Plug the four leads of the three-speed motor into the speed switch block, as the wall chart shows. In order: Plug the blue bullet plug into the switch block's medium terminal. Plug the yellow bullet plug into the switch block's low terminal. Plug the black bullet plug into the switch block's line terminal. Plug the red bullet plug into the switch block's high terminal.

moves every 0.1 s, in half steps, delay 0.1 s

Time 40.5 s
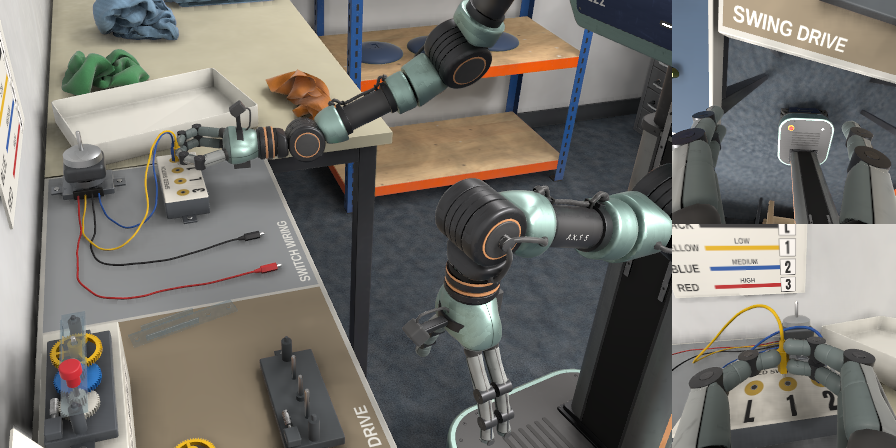C534 R430662547401500483483499599003t500488630i512508631m488510631e557625573 L538665408500600500454500589126t500575645i512426647m488426647e607626443

R500500502
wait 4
Rt500515489m500486491
hold
hold
hold
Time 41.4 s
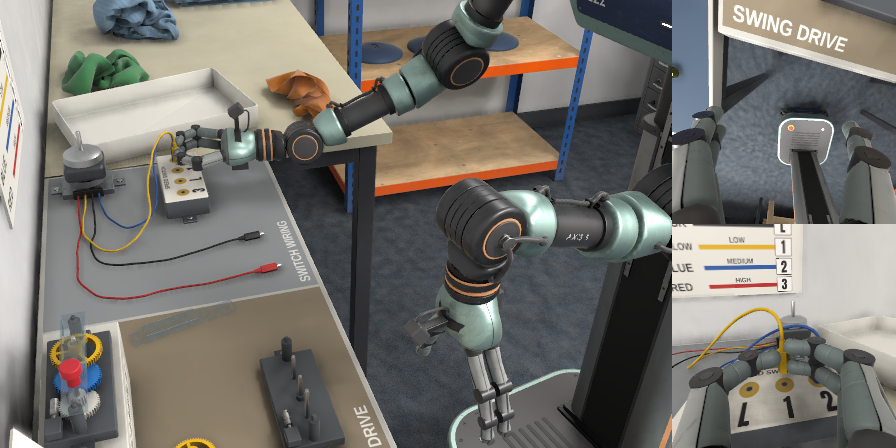C534 R429663548401500485485499599003t500488630i512508631m488510631e556625571 L538665408500600500454500589126t500575645i512426647m488426647e607626443

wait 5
R502500498
R502502498
R502506498
R502508498502502500500
R502508498
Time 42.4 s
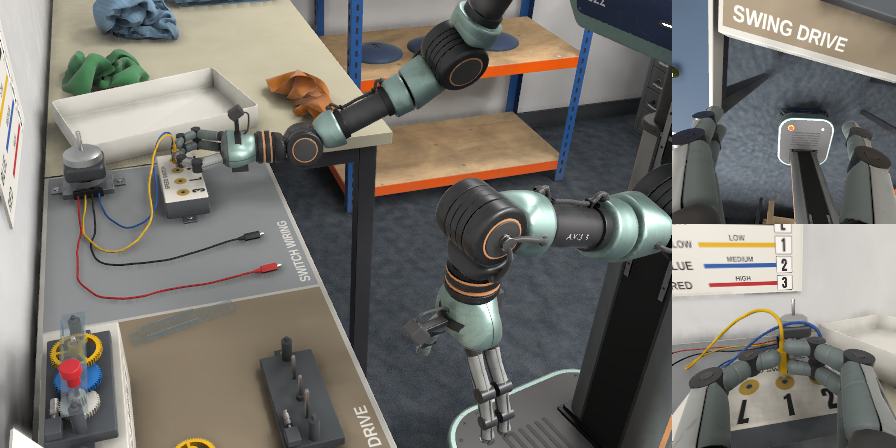C534 R429664548401500485485499599003t500488630i512508631m488510631e555625570 L538665408500600500454500589126t500575645i512426647m488426647e607626443

R502508498500500500500
R502508500
R502510500
R504512501
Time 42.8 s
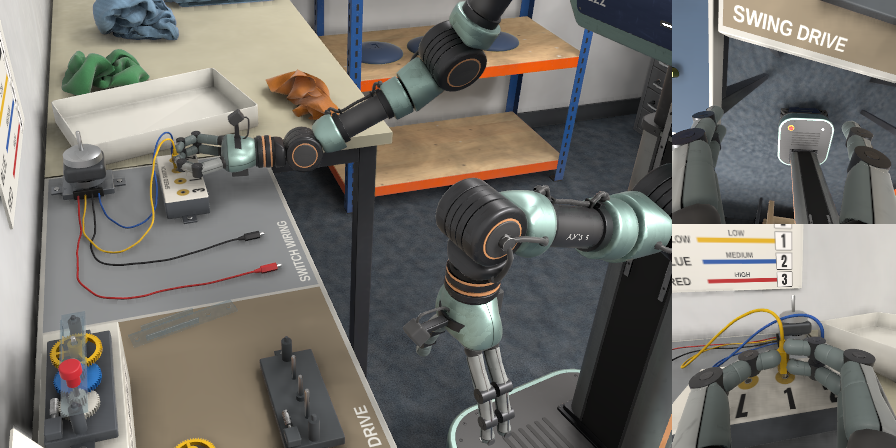C534 R429666547401499485485498599004t500488630i512508631m488510631e554625569 L538665408500600500454500589126t500575645i512426647m488426647e607626443

R506516501
R506520501
R506522501
R506524501
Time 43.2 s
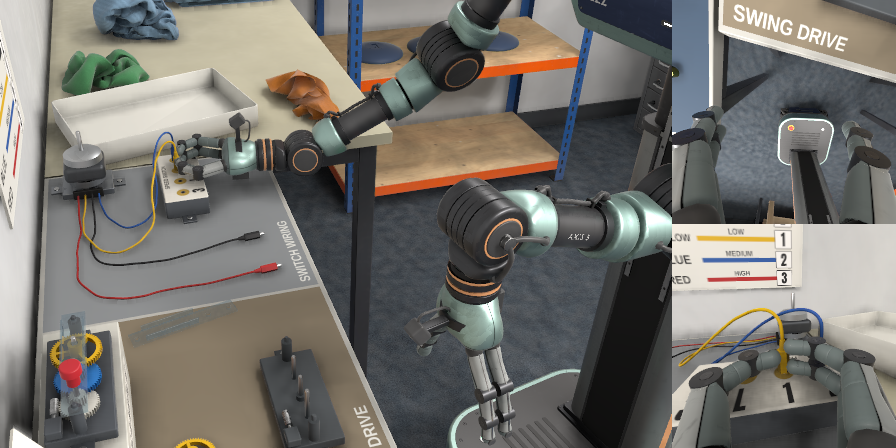C534 R429667548401499485485498599004t500488630i512508631m488510631e552624567 L539665408500600500454500589126t500575645i512426647m488426647e607626443

R508524501
R508526501
R508528501i500487492m500487492
hold
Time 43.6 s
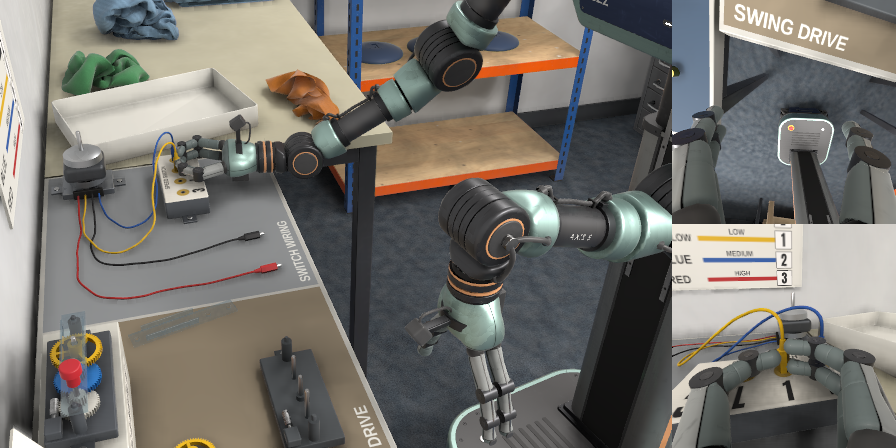C534 R429668548401498485485498599004t500488630i512508631m488510631e551624566 L539665408500600500454500589126t500575645i512426647m488426647e607625443

hold
R508522501
R506516501
R504508501
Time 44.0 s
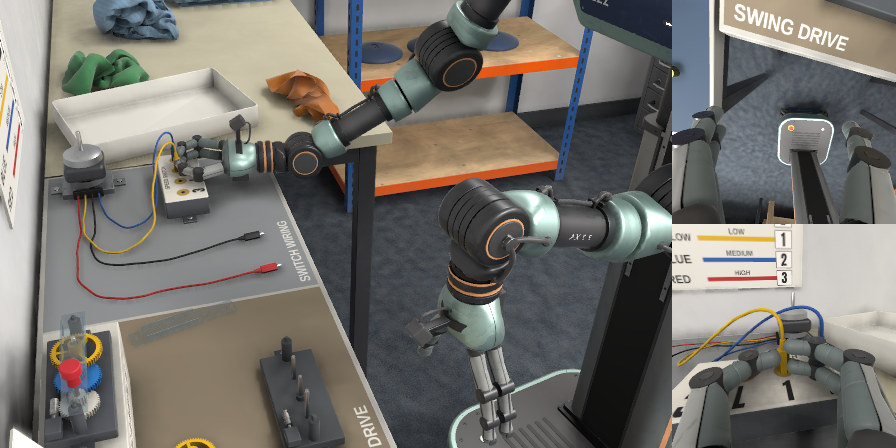C534 R429668548401498485485498599004t500488630i512508631m488510631e551624566 L539665408500600500454500589126t500575645i512426647m488426647e607625443

R504500501
R504496499
R502494498
R502492498
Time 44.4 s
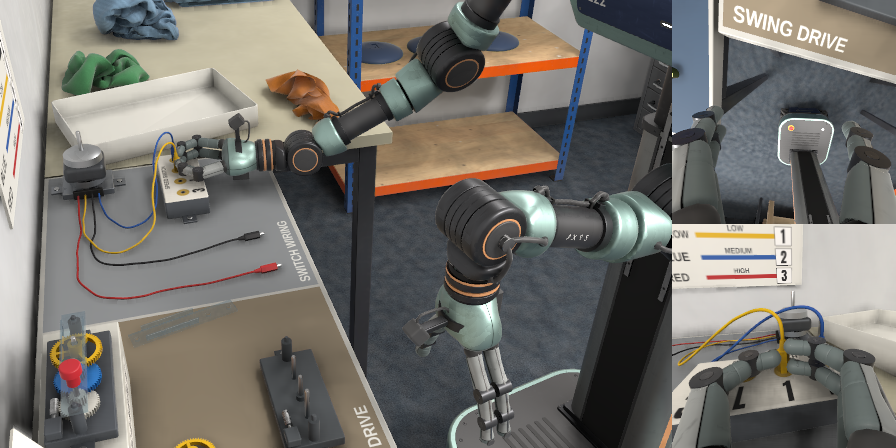C534 R429668548401500485485498599004t500488630i512508631m488510631e553625567 L538665408500600500454500589126t500575645i512426647m488426647e607626443

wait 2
Rt500511492i500490494m500490494
Rt500504497i500497498m500496498
Rt500499500i500501500m500501500
Rt500498500i500502500m500502500
R502494498t500496500i500504500m500504500
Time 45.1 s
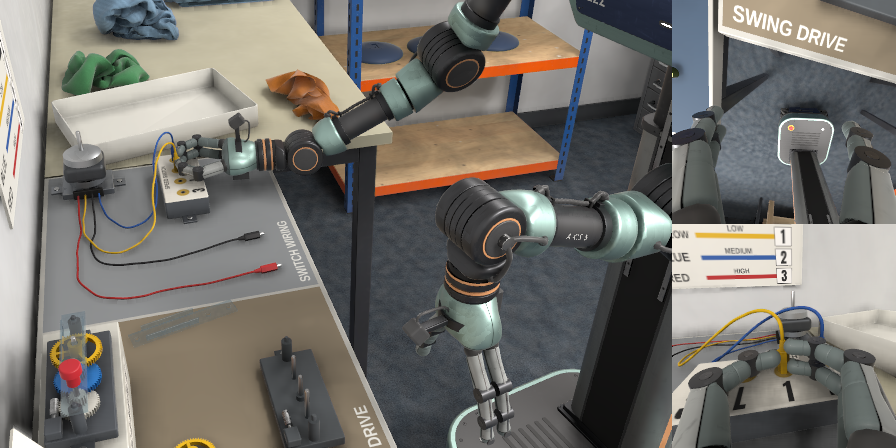C534 R429668548401500485485498599004t500488630i512508631m488510631e553625568 L538665408500600500454500589126t500575645i512426647m488426647e607626443

Rt500495500i500505500m500504500
Rt500494500i500509500m500508500
Ri500507500m500505500
hold
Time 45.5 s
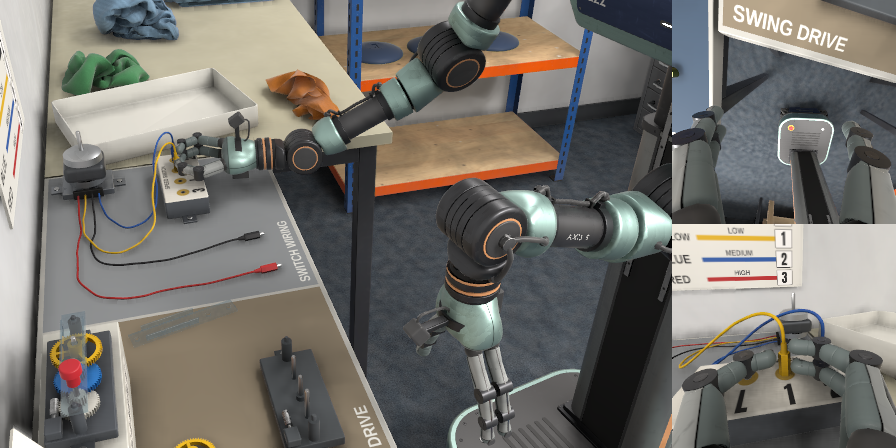C534 R429667547401500485485498599015t500483630i512514631m488515631e553625568 L538665408500600500454500589126t500575645i512426647m488426647e607626443

hold
hold
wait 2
R508496499
R516494499500496500500
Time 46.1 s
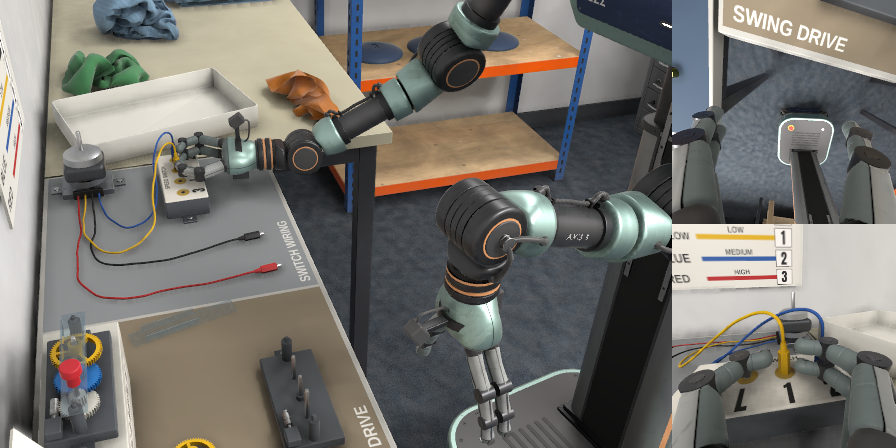C534 R429667547401500485485498599021t500480630i512518631m488518631e553625568 L538665408500600500454500589126t500575645i512426647m488426647e607626443

R536488494502490500500
R550482485503482494500
R556484474504474480500
R554484463506470467500
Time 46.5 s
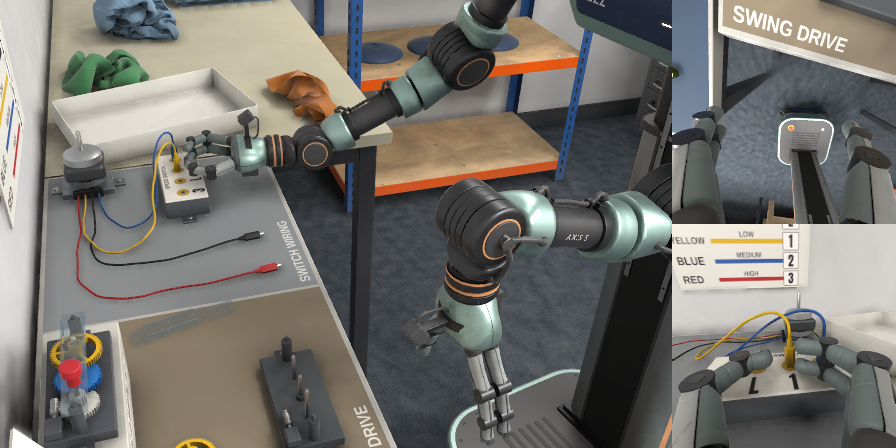C534 R435666546402502479479498598021t500480630i512518631m488518631e560626574 L538665408500600500454500589126t500575645i512426647m488426647e607626443

R553484453508472455500
R553486443509476449500
R557488431512482443500
R560492426519490440500
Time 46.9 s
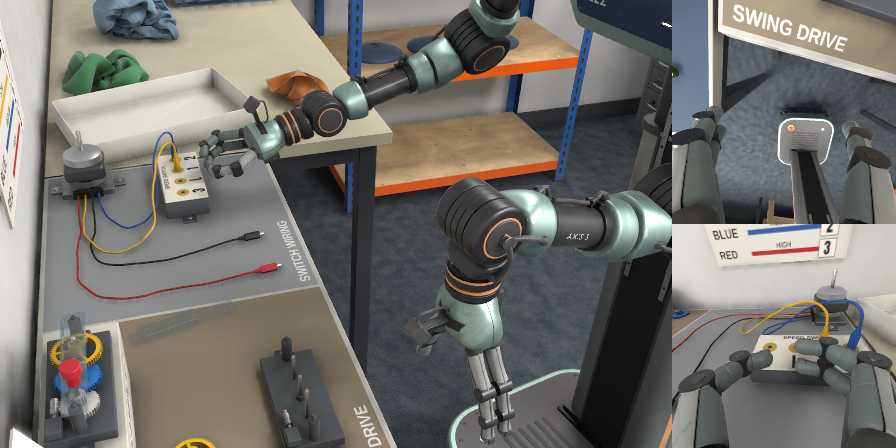C534 R445664537413530461460502592021t500480630i512518631m488518631e567623586 L538665408500600500454500589126t500575645i512426647m488426647e607626443

R557500423523498443500
R551504422526502446500
R542510426531504445500
R535512433533502443500
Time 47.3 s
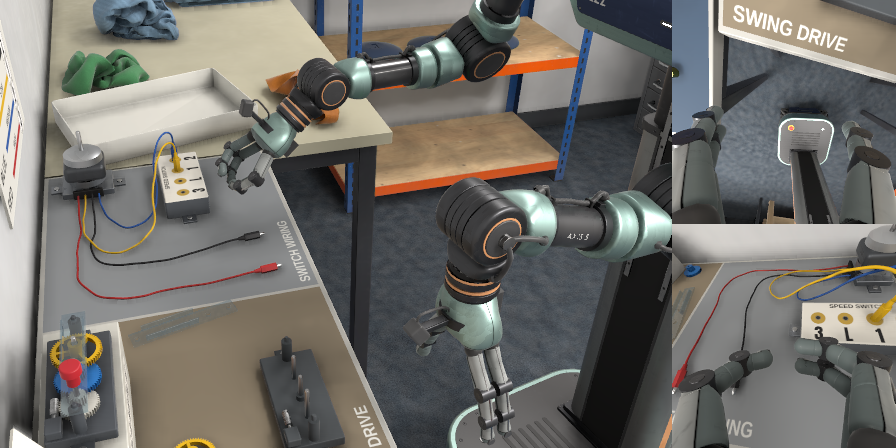C534 R457665521433567467459505591021t500480630i512518631m488518631e566626578 L538665408500600500454500589126t500575645i512426647m488426647e607626443

R529514442534500439500
R522516455531498441500
R516516466529496442500
R513518474526496448500
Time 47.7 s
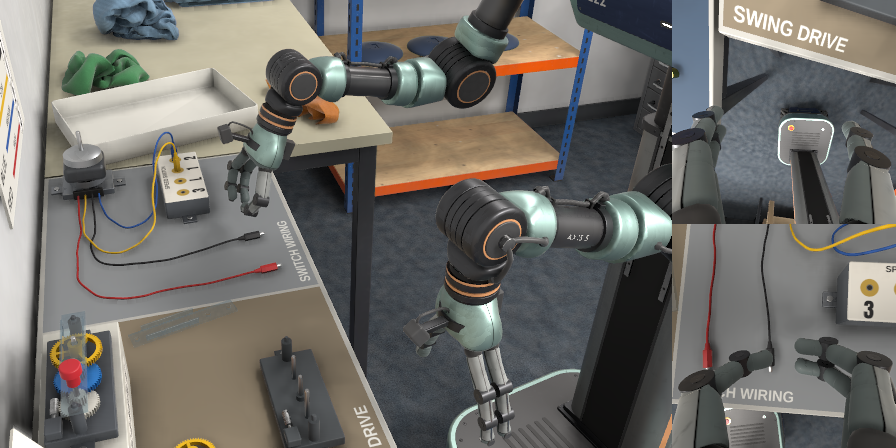C534 R463669510466593485461500592021t500480630i512518631m488518631e554626553 L538665408500600500454500589126t500575645i512426647m488426647e607626443

R510520481520498459500
R506524487512500470500
R505518493506500481500
R504508499502500490500
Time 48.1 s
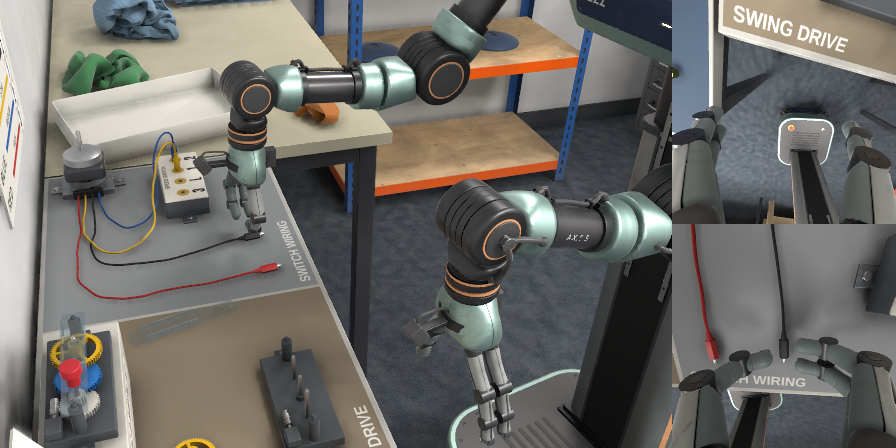C534 R465674505496600499459499591021t500480630i512518631m488518631e541618539 L538665408500600500454500589126t500575645i512426647m488426647e607626443

R504502501
hold
hold
hold
hold
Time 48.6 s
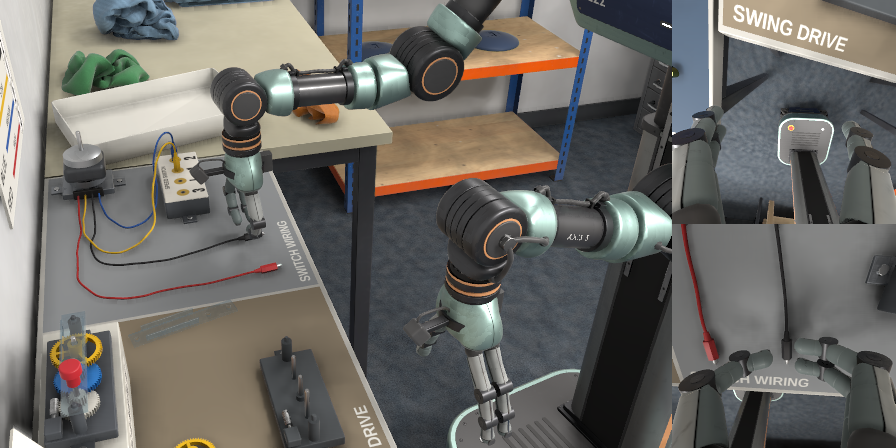C534 R466675505500600500459500591021t500480630i512518631m488518631e539616538 L538665408500600500454500589126t500575645i512426647m488426647e607626443

hold
hold
R502498502
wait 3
R502502500
R502508500
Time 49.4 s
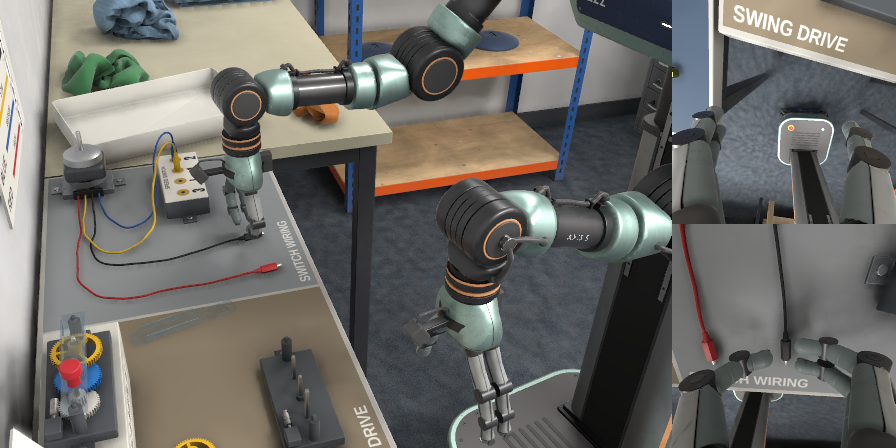C534 R466675505500600500459500591021t500480630i512518631m488518631e539616538 L538665408500600500454500589126t500575645i512426647m488426647e607626443

R500514502502500500500
R499518504
R500518502
R504516503
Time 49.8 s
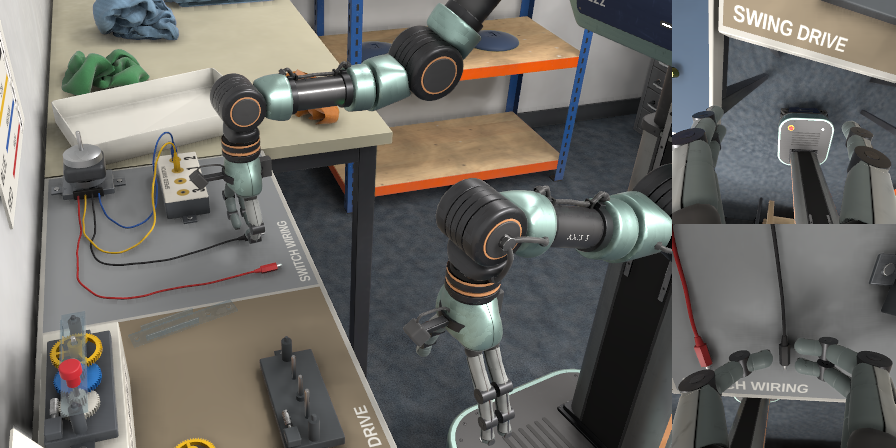C534 R465678506500600500459500591021t500480630i512518631m488518631e538616538 L538665408500600500454500589126t500575645i512426647m488426647e607626443

R502508500
R504504501
R502500500
hold
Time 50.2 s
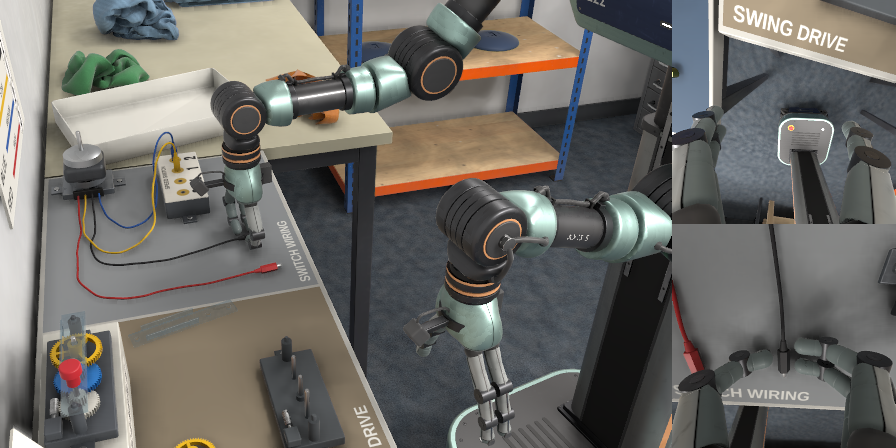C534 R465681506500600500459500591021t500480630i512518631m488518631e538616538 L538665408500600500454500589126t500575645i512426647m488426647e607626443

hold
Rt500505500i500495500m500495500
Rt500506500m500494500
Ri500494500
Rt500504500i500494500m500494500
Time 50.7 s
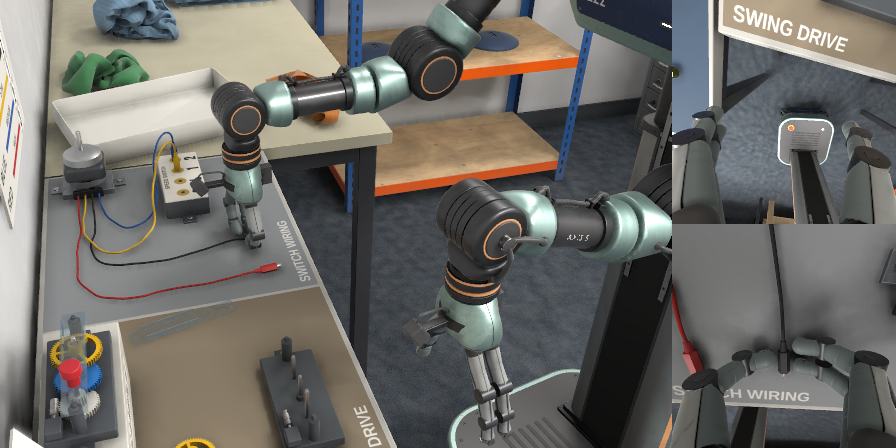C534 R465681506500600501459500591014t500484630i512515631m488515631e538616538 L538665408500600500454500589126t500575645i512426647m488426647e607626443

Rt500503500i500494500m500494500
Rt500503500i500494500m500494500
Rt500498499i500494499m500500499
Rt500502498i500498498m500497498
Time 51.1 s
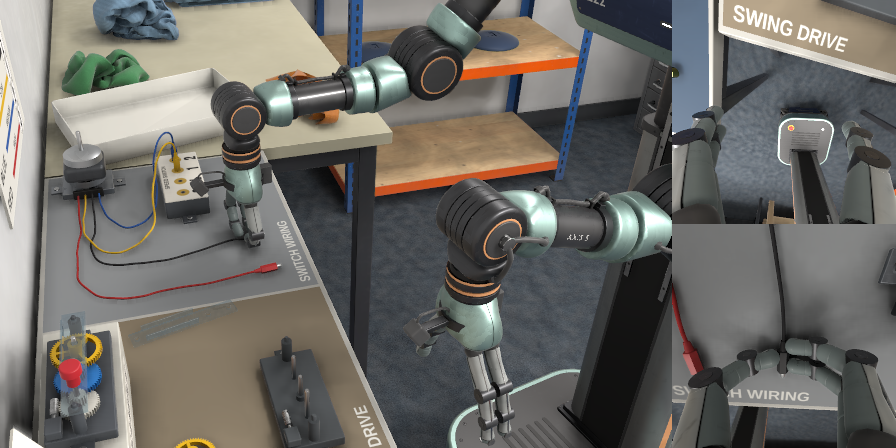C534 R465681506500600501459500591006t500487630i512509631m488510632e538616538 L538665408500600500454500589126t500575645i512426647m488426647e607626443

Rt500503497i500498498m500496497
Rt500505498
hold
Rm500497499
